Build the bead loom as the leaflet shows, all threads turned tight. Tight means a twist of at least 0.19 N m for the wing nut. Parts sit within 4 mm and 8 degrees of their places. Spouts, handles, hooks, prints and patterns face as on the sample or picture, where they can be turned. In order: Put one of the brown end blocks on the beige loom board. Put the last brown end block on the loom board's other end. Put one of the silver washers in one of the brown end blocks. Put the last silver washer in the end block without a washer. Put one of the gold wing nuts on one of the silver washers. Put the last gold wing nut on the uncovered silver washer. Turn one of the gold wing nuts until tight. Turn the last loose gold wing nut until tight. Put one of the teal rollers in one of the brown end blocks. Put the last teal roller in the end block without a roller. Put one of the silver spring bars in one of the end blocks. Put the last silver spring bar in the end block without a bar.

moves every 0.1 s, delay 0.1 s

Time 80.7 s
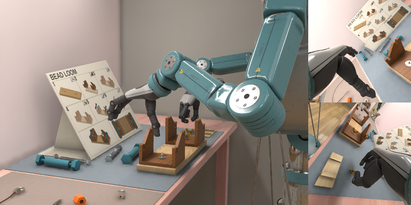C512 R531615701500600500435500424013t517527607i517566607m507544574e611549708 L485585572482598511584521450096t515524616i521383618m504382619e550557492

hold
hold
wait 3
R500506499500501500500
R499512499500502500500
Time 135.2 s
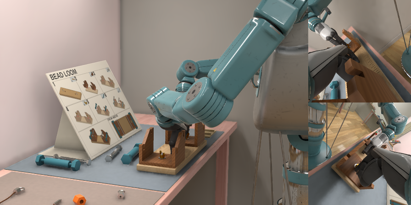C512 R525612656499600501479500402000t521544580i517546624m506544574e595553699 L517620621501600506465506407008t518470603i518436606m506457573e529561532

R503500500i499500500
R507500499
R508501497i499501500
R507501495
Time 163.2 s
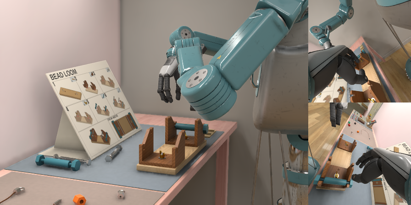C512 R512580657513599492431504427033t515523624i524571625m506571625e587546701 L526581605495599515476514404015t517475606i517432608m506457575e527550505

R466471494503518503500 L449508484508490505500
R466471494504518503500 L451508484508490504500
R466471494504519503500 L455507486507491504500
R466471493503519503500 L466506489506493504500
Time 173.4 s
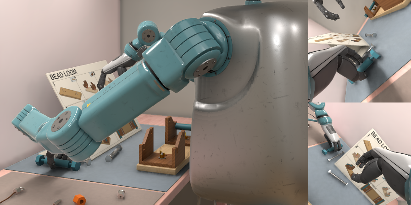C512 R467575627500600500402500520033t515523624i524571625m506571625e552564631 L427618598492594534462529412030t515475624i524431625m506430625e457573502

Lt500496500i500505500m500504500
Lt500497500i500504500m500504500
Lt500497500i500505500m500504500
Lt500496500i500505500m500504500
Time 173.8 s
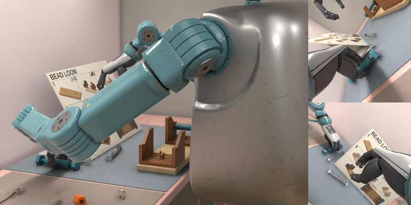C512 R467575627500600500402500520033t515523624i524571625m506571625e552564631 L427618598492594534462529412022t515472624i524436625m506434625e457573502

Li500505500m500504500
Lt500501500i500499500m500504500
Lt501499499i500502499m500499500
Lt501494499i499503499m500501500
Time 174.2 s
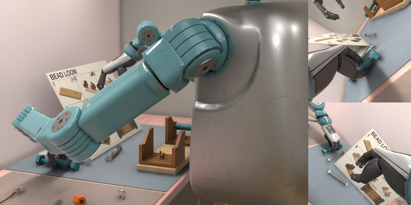C512 R467575627500600500402500520033t515523624i524571625m506571625e552564631 L427618598492594535462529412020t514472624i524437626m507437625e457573502

Lt501489498i499506499m500502499
Lt501488497m500504498
Li499506498
Li499507498m499505498
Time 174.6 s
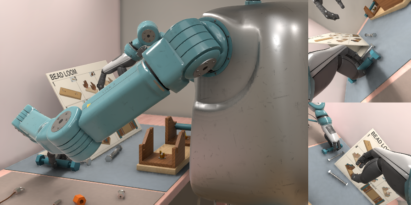C512 R467575627500600500402500520033t515523624i524571625m506571625e552564631 L427618598492594535462529412017t515470624i524438626m507437625e457573502

hold
hold
L500493500
L500485500
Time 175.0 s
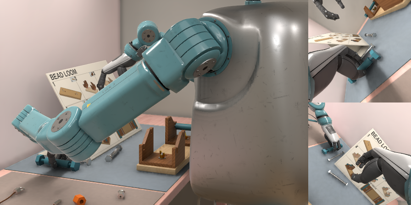C512 R467575627500600500402500520033t515523624i524571625m506571625e552564631 L427617598492594535462529412017t515470624i524438626m506437625e456573501

L500475500
L503468500
L516467499e492490485
L530471497
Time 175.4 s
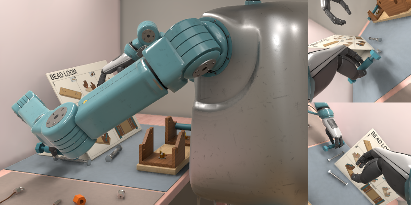C512 R467575628500600500402500520033t515523624i524571625m506571625e552564631 L430606598492594535462529412017t514470624i524438626m506437625e453569498

L544478495500499500500
L552484495
L556487495500499499500
L556486495500499499500
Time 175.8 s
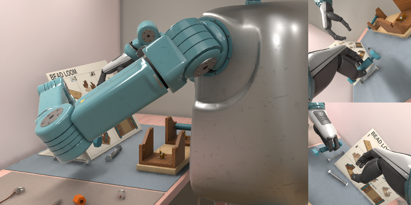C512 R467575627500600500402500520033t515523624i524571625m506571625e552564631 L450598595491594534463529412017t514470624i524438626m506437625e454570489

L557486495500499499500
L556487495
L556487495500499499500
L556487495
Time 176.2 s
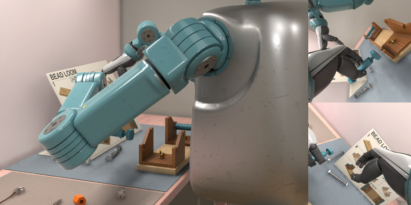C512 R467575627500600500402500520033t515523624i524571625m506571625e552564631 L473592593491594534465529411017t514470624i524438626m506437625e456573488

L556486495500499500500
L554487495500499500500
L548493496
L539501496500499499500
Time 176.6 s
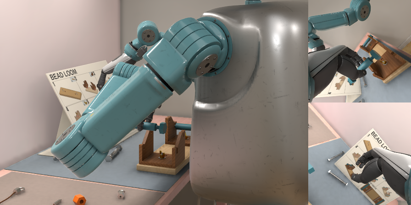C512 R467575627500600500402500520033t515523624i524571625m506571625e552564631 L495588591491594534466529411017t514470624i524438626m506437625e462580494

L524514498
L512525499
L504528499
L501523499
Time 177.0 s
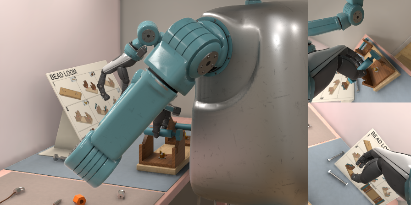C512 R467575627500600500402500520033t515523624i524571625m506571625e552564631 L502596590491594534467529410017t514470624i524438626m506437625e468585492

L500513500
hold
hold
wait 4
L499501501500498500500
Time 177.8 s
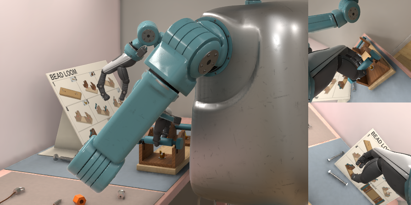C512 R467575627500600500402500520033t515523624i524571625m506571625e552564631 L502599590491594534467529410017t514470624i524438626m506437625e469586491

L499502502499497499500
L500505502
L500507501
L500508499
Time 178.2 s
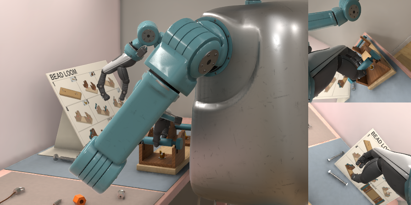C512 R467575628500600500402500520033t515523624i524571625m506571625e552564631 L502601591491594533469529409017t514470624i524438626m506437625e470587491

L500507499
L500507500
L500507500
L500507500
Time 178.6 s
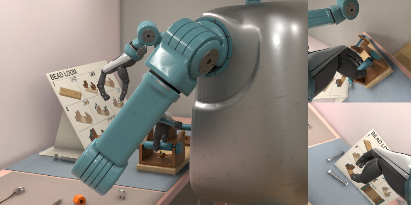C512 R467575627500600500402500520033t515523624i524571625m506571625e552564631 L502604590491594533469529409017t514470624i524438626m506437625e471587490

L500507500t500490498i499508498m500504499
hold
hold
hold
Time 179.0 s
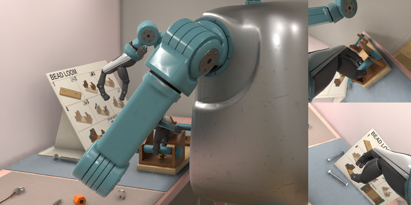C512 R467575627500600500402500520033t515523624i524571625m506571625e552564631 L502606590491594533469529409017t514470624i524439626m506438625e471588489

hold
Lt500494499i499504499m500502500
Lt500500499i500501500m500501500
Lt500501500i500499500m500499500
Lt500502500i500498500m500498500
Lt500502500i500497500m500497500
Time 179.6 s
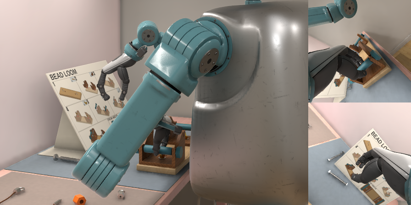C512 R467575627500600500402500520033t515523624i524571625m506571625e552564631 L502606590491594533469529409021t514472625i524437626m506436626e471588489

Lt500503500i500497500m500497500
Lt501506500i500492500m500494500
Lt501504500i500493499
Li500495499
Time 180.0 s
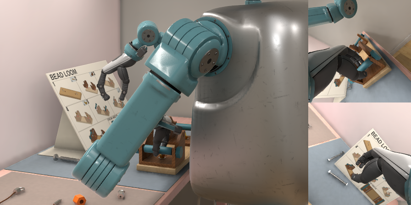C512 R467575627500600500402500520033t515523624i524571625m506571625e552564631 L502606590491594533469529409031t515477625i524431626m506431626e471588489

hold
hold
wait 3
R500492499e499493505 L500494499t500505500i500495500m500495500
R500484499e498485509 L501487498500499500500t500510500i500490500m500489500
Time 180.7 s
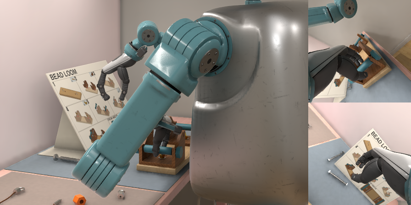C512 R467574627500600500402500520033t515523624i524571625m506571625e552563632 L502605590491594533469529409034t515478624i524428625m506429626e471587489

R500481500e497483509 L501477498500497499500t500515500i500485500m500484500
R500484501e498485507 L498470497499495499500t500518500i500483500m500482500
R500491501e499491505 L488472493498491498500t500519500i500483500m500482500
R500496500 L475479489498488497500t501519499i500484500m500482499
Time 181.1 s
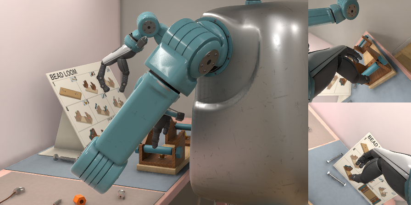C512 R467568627500600500402500520033t515523624i524571625m506571625e551557635 L500594589490595531477528407073t515497625i524409626m506409626e469586493

L462490484497485496500t501515498i499488500m500485499
L453499481497484496500
R500500500 L450504480496483496500i500495499
L449505481496482496500
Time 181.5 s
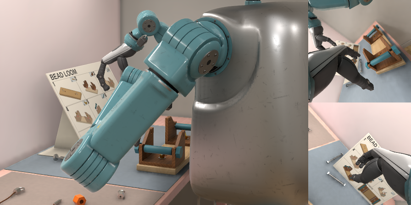C512 R467567627500600500402500520033t515523624i524571625m506571625e551557635 L482592581490596525500525403096t516511623i524396625m506394625e465583484

L450504485496482496500
L452504491497483497500
L455504499497483497500
L458505506496482496500
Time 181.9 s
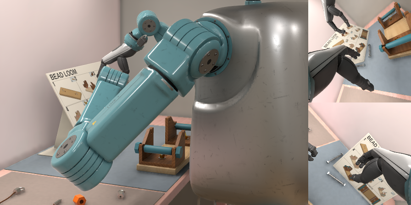C512 R467567627500600500402500520033t515523624i524571625m506571625e551557635 L462594577490598517525519405096t515512623i524394624m506394625e463580479

L461504515496482496500
L464504522497482496500
L466504530497482496500
L468504536496482496500
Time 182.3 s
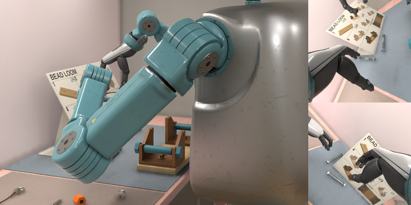C512 R467567627500600500402500520033t515523624i524571625m506571625e551557635 L447596585493599510550512414096t516512623i524394624m506394625e462580492

L470504541496482497500
L471505543497482497500
L474508540497483497500
L478512534497485497500
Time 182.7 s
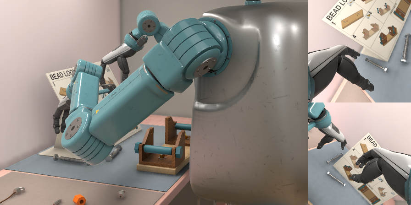C512 R467567627500600500402500520033t515523624i524571625m506571625e551557635 L435599602498600503571504429096t516512623i524394624m506394625e463576515

L486519522498489498500
L494526511499492499500
L498527504500494500500
L500522501500496500500
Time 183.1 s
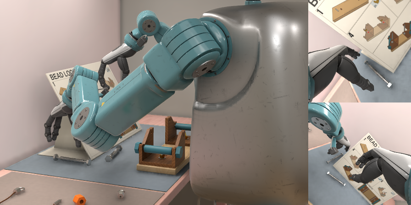C512 R467567627500600500402500520033t515523624i524571625m506571625e551557635 L431608608500600500580500439096t516512623i524394624m506394625e467575523

L500513500
hold
hold
hold
hold
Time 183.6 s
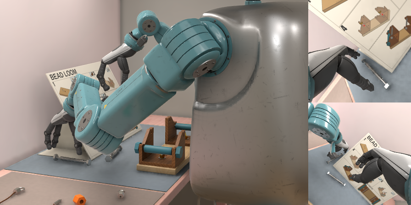C512 R467567627500600500402500520033t515523624i524571625m506571625e551557635 L431611608500600500580500441096t516512623i524394624m506394625e468576523

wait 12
L500507500
L500514501
L500518501
L501517500
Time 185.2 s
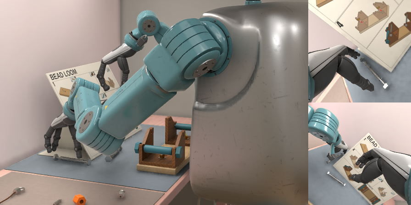C512 R467567627500600500402500520033t515523624i524571625m506571625e551557635 L431616608501600500580500441096t516512623i524394624m506394625e469577523

L505513498
L509508496e502505493
L513505494e501506491
L515503493
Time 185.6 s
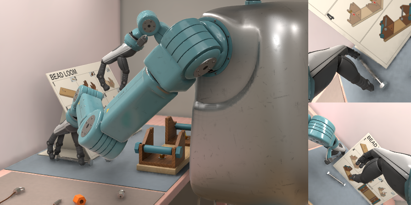C512 R467567627500600500402500520033t515523624i524571625m506571625e551557635 L434619607500600500580500441096t516512623i524394624m506394625e470578521

L516501493
L516500493
L516499493i499501500
L517500493
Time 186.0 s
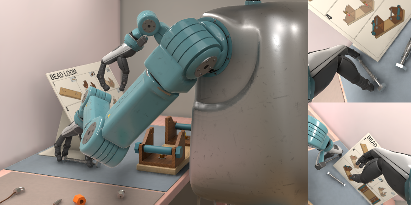C512 R467567627500600500402500520033t515523624i524571625m506571625e551557635 L441620604500600500580500441096t516512623i524394624m506394625e471582517

L516500494
L514500494i501497499
L508499497
L501497500
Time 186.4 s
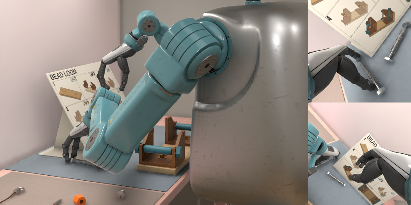C512 R467567627500600500402500520033t515523624i524571625m506571625e551557635 L446619601500600500580500441096t516512623i524396625m506394625e473585514

L498492501
L498487501
L499484500
L500484500
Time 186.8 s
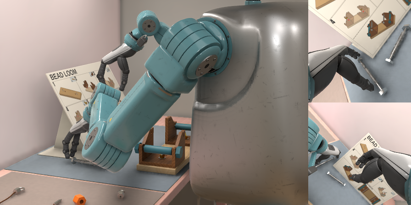C512 R467567627500600500402500520033t515523624i524571625m506571625e551557635 L446615602500600500580500441096t516512623i524395625m506394625e472583516

L500489500
hold
hold
hold
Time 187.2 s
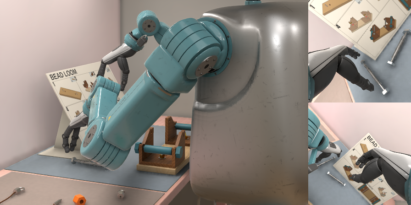C512 R467567627500600500402500520033t515523624i524571625m506571625e551557635 L446612602500600500580500441096t516512623i524395625m506394625e471583516

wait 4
Rt500504500i500496500m500496500 L500495500
R500502500i500498500m500499500 L500489500
R500511499501500500500t500503500i500498500m500498500 L499483500
R499522498503500499500t500502500i500499500m500499500 L497480497
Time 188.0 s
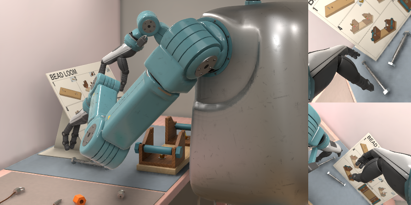C512 R467569627500600500402500520028t515526624i524568625m506569625e552558635 L446608602500600500580500441096t516512623i524395625m506394625e471582517

R499536497505500499500t500501500 L488482487
R498548497506500499500t501500500 L479488475e486495480
R498555496507501499500t500499500m500499500 L475493470e485496474
R499556496507501499500 L476495471
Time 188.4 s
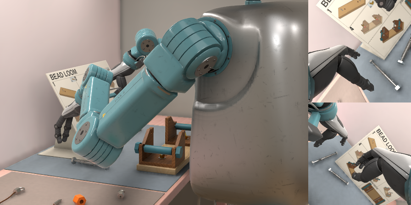C512 R466587626502600508402500521026t515526625i524568625m506568625e555566632 L439602593500600500580500441096t516512623i524395625m506394625e466580510

R499553497506500499500 L481497478
R499546498505500499500 L487497486
R500536499t500501500 L493498493
R501525500
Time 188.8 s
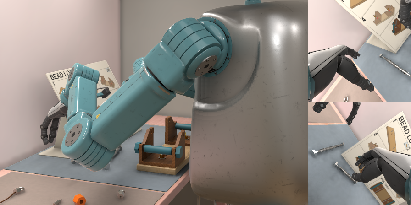C512 R466606626504599515402500521027t515526625i524568625m506567625e558573628 L433601587500600500580500441096t516512623i524395625m506394625e463579504

R500513501
hold
hold
hold
hold
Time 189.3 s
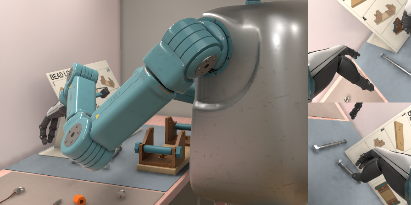C512 R466610626503599515402500521026t515527625i524568625m506567625e559574627 L433601587500600500580500441096t516512623i524395625m506394625e463579504

hold
R500500500
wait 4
R500507500
R500514501
R500519501
R501519501
